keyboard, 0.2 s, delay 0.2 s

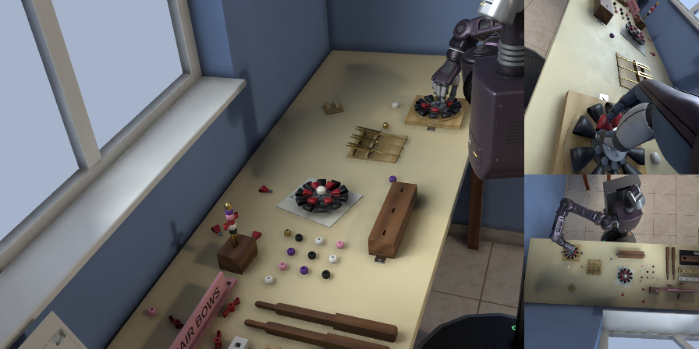R 421 963 1719, 0 100 0, -79 0 -62, 7, tips 13 25 104, 13 52 105, 6 37 60, -9 34 53, -18 33 48. Base. Camera 1021, -7 55 83, 99 13 0

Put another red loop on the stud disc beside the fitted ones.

> x7
